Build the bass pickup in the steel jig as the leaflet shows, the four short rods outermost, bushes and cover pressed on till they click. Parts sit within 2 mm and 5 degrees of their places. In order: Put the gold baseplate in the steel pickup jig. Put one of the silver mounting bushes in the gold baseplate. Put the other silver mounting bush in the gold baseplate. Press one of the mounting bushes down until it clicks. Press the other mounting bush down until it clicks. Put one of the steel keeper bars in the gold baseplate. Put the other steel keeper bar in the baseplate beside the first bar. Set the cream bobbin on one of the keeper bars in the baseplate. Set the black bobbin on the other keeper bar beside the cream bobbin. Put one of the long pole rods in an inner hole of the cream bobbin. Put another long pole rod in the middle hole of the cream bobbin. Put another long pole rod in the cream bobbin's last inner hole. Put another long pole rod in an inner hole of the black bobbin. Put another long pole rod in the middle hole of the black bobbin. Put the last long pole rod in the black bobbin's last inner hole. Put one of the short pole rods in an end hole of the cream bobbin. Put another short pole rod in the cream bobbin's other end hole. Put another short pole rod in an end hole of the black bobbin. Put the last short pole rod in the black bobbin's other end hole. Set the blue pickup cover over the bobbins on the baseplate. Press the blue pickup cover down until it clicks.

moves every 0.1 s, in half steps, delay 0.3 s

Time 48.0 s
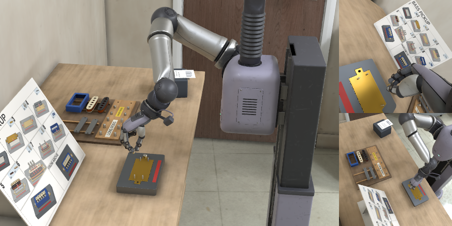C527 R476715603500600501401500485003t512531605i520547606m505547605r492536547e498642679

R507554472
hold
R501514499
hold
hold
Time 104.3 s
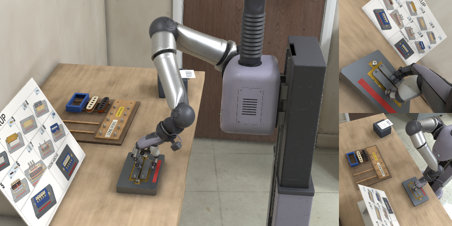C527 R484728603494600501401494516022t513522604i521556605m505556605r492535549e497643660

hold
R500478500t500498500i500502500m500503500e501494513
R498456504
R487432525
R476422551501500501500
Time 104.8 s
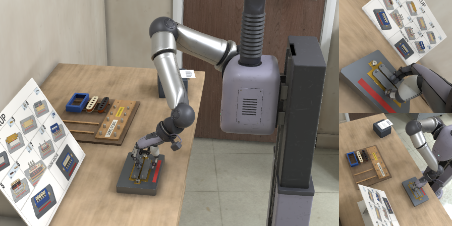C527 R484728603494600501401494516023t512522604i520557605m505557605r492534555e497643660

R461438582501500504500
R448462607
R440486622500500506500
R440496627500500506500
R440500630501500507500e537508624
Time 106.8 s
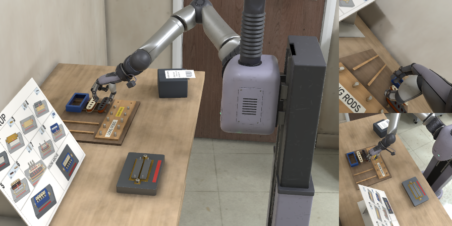C527 R442715689478598503404478515027t512520604i520559605m505559605r492534555e530648728

R467556568501500504500
R483558537
R495542513
hold
hold
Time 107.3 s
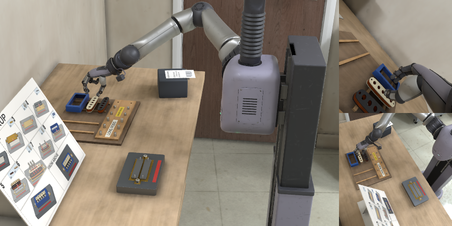C527 R432720712475597504404475514027t512520604i520559605m505559605r492534555e530653730

hold
R500498497
hold
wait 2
R500496497
hold
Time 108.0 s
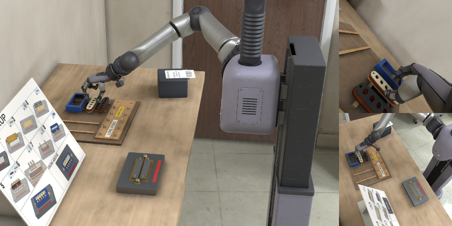C527 R431726714474597504405474514027t512520604i520559605m505559605r492534555e528656730

hold
R502498496
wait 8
R500508494
R500518492
R500526492
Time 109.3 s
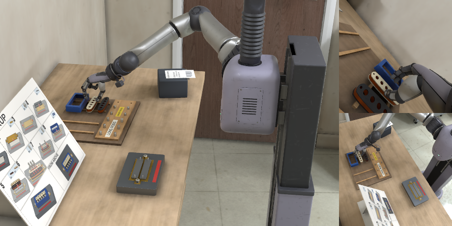C527 R431726713474597504405474514027t512520604i520559605m505559605r492534555e528656730

R500526494
R500518497
hold
hold
hold
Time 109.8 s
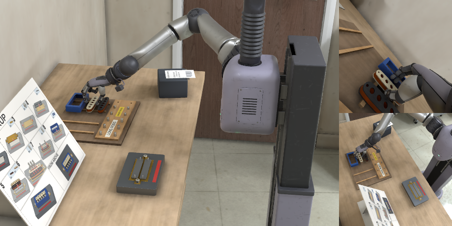C527 R431730712474597504404474514027t512520604i520559605m505559605r492534555e527658730

hold
hold
Rm501500500
R503500500t500499501
hold
Rm500499500
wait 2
R500500497t500507500i500495500m500495500
hold
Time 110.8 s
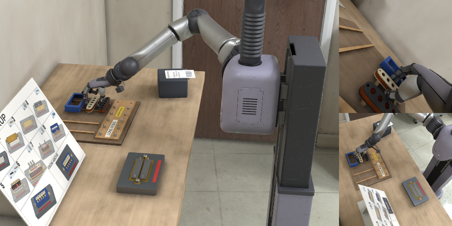C527 R431731712474597504404474514027t512520605i520559605m506559605r492534555e527658730

Rt500507499i500495500m500495500
Rt500505499i499499500m499499500
Rt501509497i499497499m499497498r500500499
Rt501513496i499495498m499495497r500500497
Rt501513496i499494498m500493497
hold
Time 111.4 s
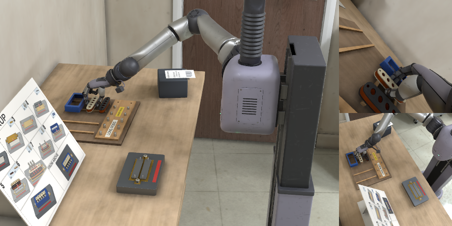C527 R431731712474597504405474514022t512522605i520556606m506556606r492534555e527658730

Rm500494498r500500498
Rr500500498
hold
Ri500494499r500500498
hold
hold
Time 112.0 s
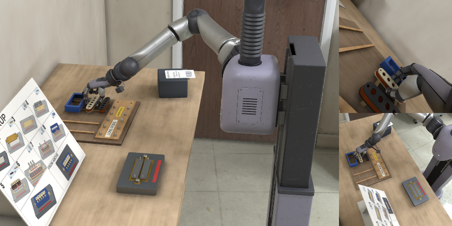C527 R431731712474597504404474514020t512524605i520557605m505556605r492534550e527658730

Rr500501498
R502498496
hold
hold
Ri499494498r500501499
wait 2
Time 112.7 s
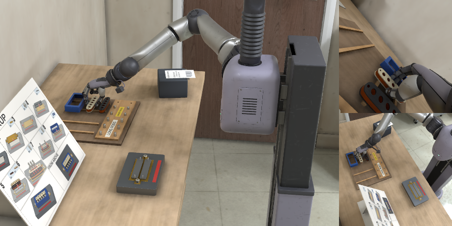C527 R431731712474597504405474514020t512524605i520556605m505556605r492535548e527658730

R501478499e507494502
R502454496e513482502
R509426481e520468501
R519410458e524458500
R533422427e519464497
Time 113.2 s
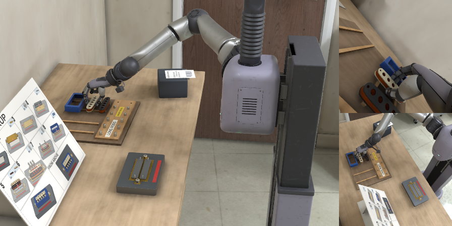C527 R431730712474597504404474514020t512524605i520556605m505556605r492536547e527658730

R546446399e509474495
R553472379e493484490
R556488371
R559494368
R560498367500498500500
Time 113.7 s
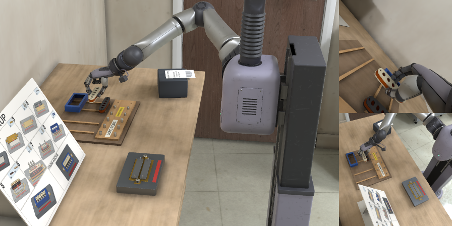C527 R436716700474597504405474515020t512524605i520556605m505556605r492536547e531652730

R560498367
R559500368
R559498368e437476436
R559498368e433478426
R559498368e430480415
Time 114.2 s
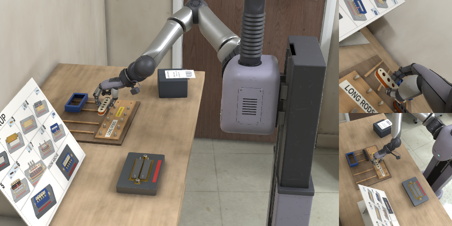C527 R447715674474597504404474514020t512524605i520556605m505556605r492536547e525647724

R559498368500498500500e430480402
R560500367e432484392
R559500365e436488382
R559500365e444494376
R559498368e454500372
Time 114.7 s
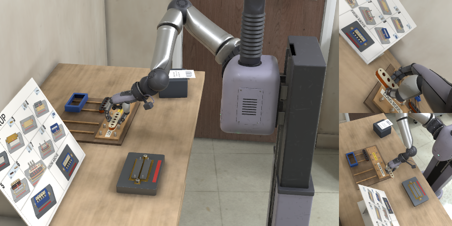C527 R459715647474597504404474513020t512524605i520556605m505556605r492536547e511642709

R559498368
R560502370500498500500
R555514377
R549530391
R536544424
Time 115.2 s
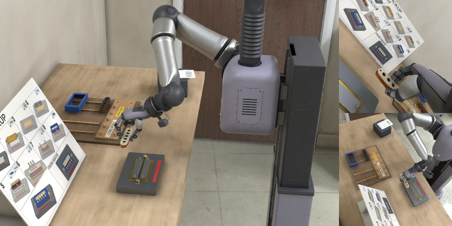C527 R470715620474597504404474513020t512524605i520556605m505556605r492536547e499641684

R520550457
R509538483
hold
hold
R500500500
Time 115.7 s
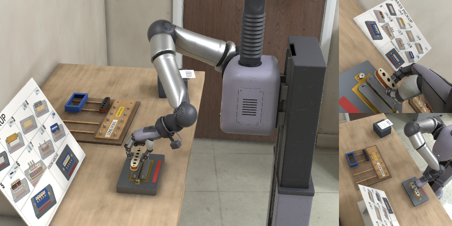C527 R478722602474597504404474512020t512524605i520556605m505556605r492536547e496646661

hold
hold
hold
hold
R500500500
hold
hold
R501498501
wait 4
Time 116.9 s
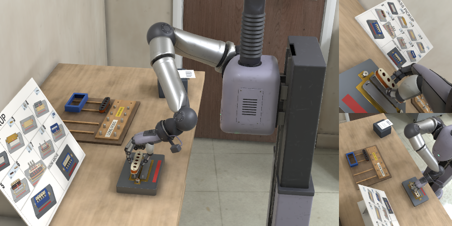C527 R478724602474597503404474512020t512524605i520556605m505556605r492536547e495648660

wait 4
R500502500499500493500
R501504501499500487500
R501504501
R501504501502500493500
R501504499
R501506499
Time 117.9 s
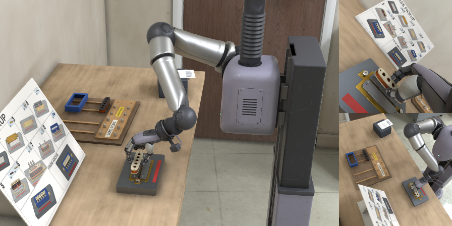C527 R478724602477597503404477512020t512524605i520556605m505556605r492536547e495648661

R501506499
R500508500
R500508500
R500510500
hold
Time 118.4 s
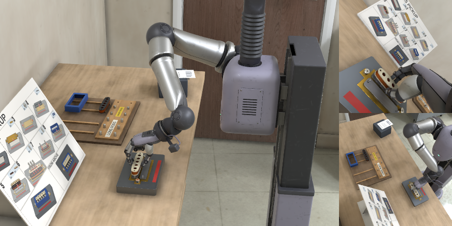C527 R478725603480598504403480512020t512524605i520556605m505556605r492536547e495648661

hold
Rt500512497r499501500
hold
hold
Rt500506498i499497499m500497499
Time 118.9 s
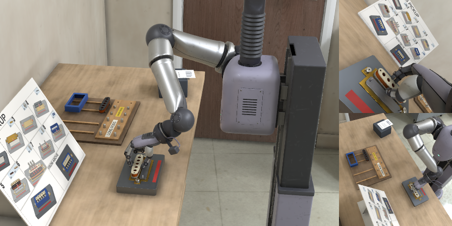C527 R478727603480598504403480512020t512524605i520556605m505556605r492536547e494649661

Rt501500500i500500501m500499500r501499500
Rt500498500i500502500m500502500
Rt500498500i500503500m500503500
Rt500498500
Rm500501500
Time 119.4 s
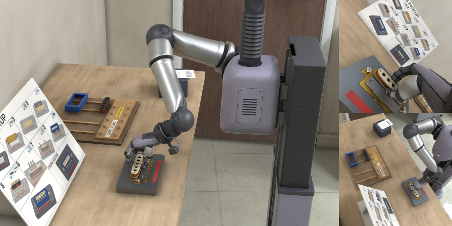C527 R478727603480598504403480512021t512523605i520556605m505556605r491536547e494649661

Ri500499500
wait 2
R503478500t500496500i500502500m500501500
R500456506e505482523
R489434529t500496500r500499502
R475430558t501499500m500501500r500499504
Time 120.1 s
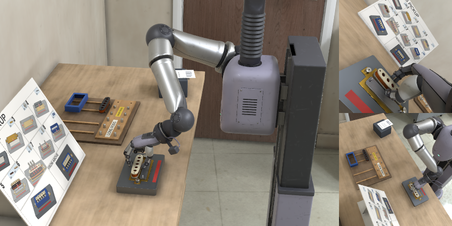C527 R478727603480598504403480512025t512521605i520558605m505559605r492536547e494649661

R460446593i500501500m500501500r500499506
R451470615499502501500
R447488629500502503500r500499505
R447496635
R448498636e549504637
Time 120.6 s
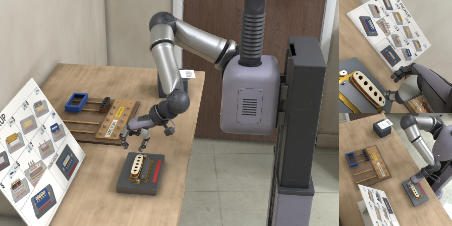C527 R474716613480598503403480512031t513517605i520561605m505561605r492534551e496643672

R449500638500500503500e557512634
R449500638e567516628
R451500639500502503500e576522623
R454500639e581528610
R455498638501502504500e586532600
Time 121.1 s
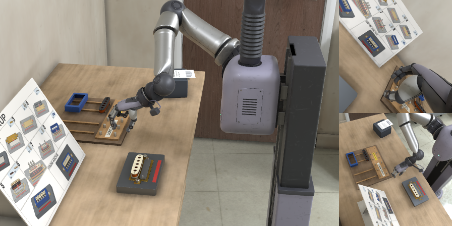C527 R463715640478598503403478513031t513517605i520561605m505561605r492533555e505642700

R456498639e588534588
R456498639e588534576
R459500640e585538566
R459500640500500503500
R461500641
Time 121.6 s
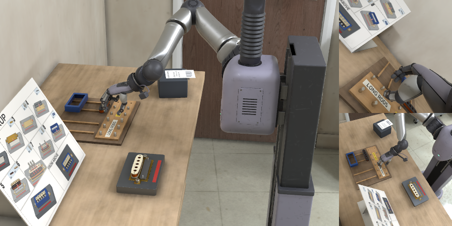C527 R453715670476597503404476514031t513517605i520561605m505561605r492533555e522647722

R462502640
R467516630503502503500
R472534615
R482552581501502501500
R489556545
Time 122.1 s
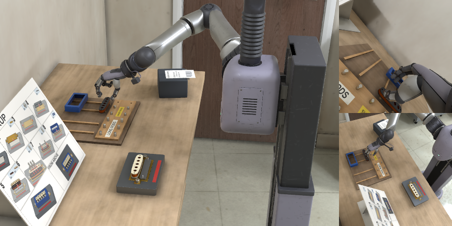C527 R445715699475597503404475514031t513517605i520561605m505561605r492533555e538655733

R496542517
hold
hold
hold
hold
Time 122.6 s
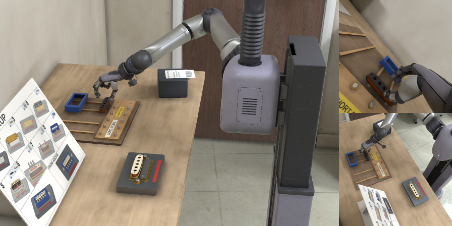C527 R442725712475597504404474514031t513517605i520561605m505561605r492533555e540659735

hold
hold
R502498496
hold
hold
R500498497
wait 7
R500510497
R500522497
R500530497e493518501
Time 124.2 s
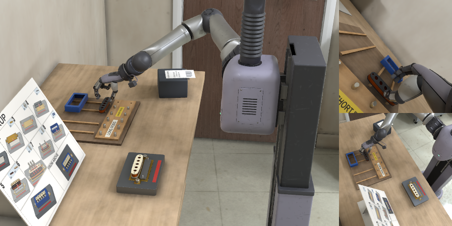C527 R442725712475597504404474514031t513517605i520561605m505561605r492533555e539660735

R500530497
R501522499
hold
hold
hold
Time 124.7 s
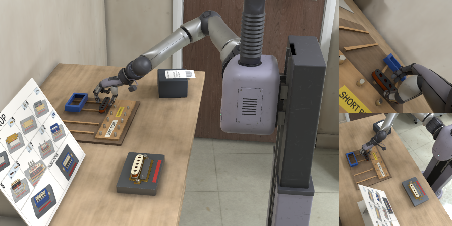C527 R442730712475597504404474514031t513517605i520561605m505561605r492533555e538662735

Rt500504500i500496500m500496500
Rt500505500m500495500
R500498500t500505500i500496500
Rt500505500i500496500m500495500
Rt499500500i500496500m500499500
Rt500501500i500499500
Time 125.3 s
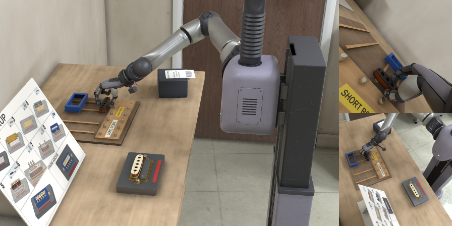C527 R442731712475597504404474514026t513520605i520558605m505558605r492533555e538662735

Rt500506499i500499500m500498499
Rt501511497i499498499m500496498r500500498
Rt501513497i499496499m500494498
Ri499495499r500500497
Rt501511497i500494498m499493498
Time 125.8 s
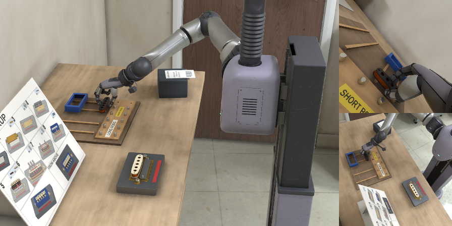C527 R442731712475597504404474514023t513521605i520556605m505556605r492533555e538662735

Rr500500498
Rr500500498
Rm500494498r500500498
hold
R501488499t501512497i499495499r500500498
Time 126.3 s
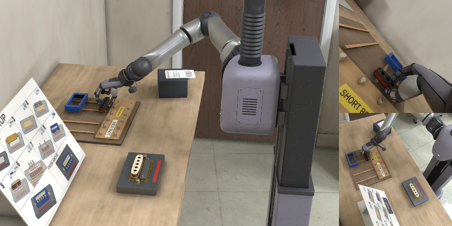C527 R442731712475597504404474514020t513523604i520556605m505556605r492533552e538662735

R502468496
R503442489
R507414472r500501499
R515410446
R524426413500498500500
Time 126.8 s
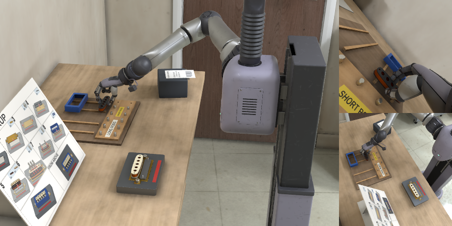C527 R442728712475597504404474514020t513523605i520556605m505555605r492533549e538662735

R531452385r499501499
R533474370e460472477
R535488363e444470468
R536496362e433468459
R538498360r500501499e422464447
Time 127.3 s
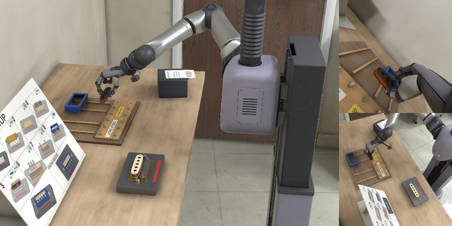C527 R446714698474597504404474514020t513523605i520555605m505555605r492535548e540655734

R538500360e417464435
R538498360e413466425
R538500360500498500500
R541498360
R545500362
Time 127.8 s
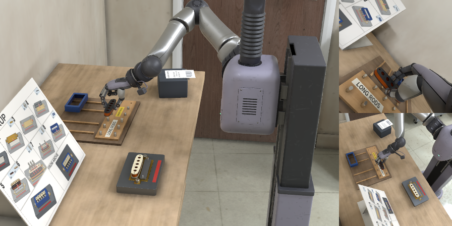C527 R453713670474597504404474514020t513523605i520555605m505555605r491536547e526648725

R550498365
R556500365e435490384
R562498368
R567500372
R571498376500498500500
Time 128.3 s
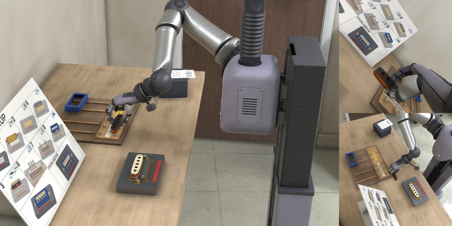C527 R461713642474597504404474513020t513523605i520555605m505555605r491536547e508642705

R577498379
R579506385
R577522395
R562538417e487534393
R539548448
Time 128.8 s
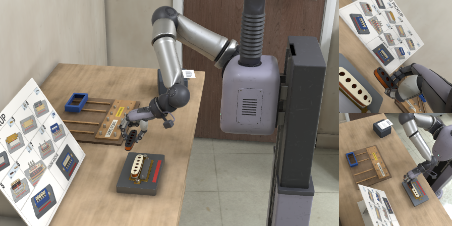C527 R474713616474597504404474513020t513523605i520555605m505555605r491536547e498641680

R520544477
R506530495
hold
hold
hold
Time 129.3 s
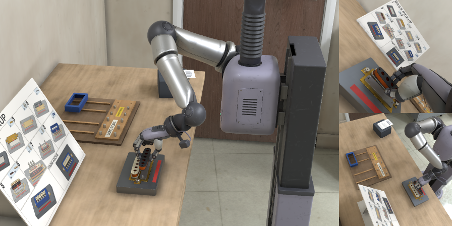C527 R484721603474597504404474512020t513523605i520555605m505555605r491536547e496646660

hold
hold
hold
R501498501
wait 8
R501502499499498493500
R501504499499496487500
R500504500499496487500
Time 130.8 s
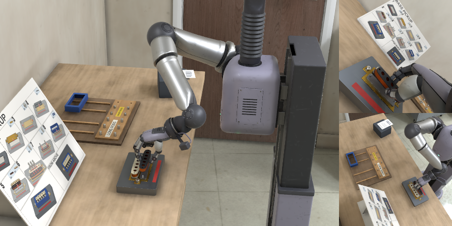C527 R484722603474597503404474512020t513523605i520555605m505555605r491536547e495647659

R500504500500498492500
R501504499
R501506499
R501506499
hold
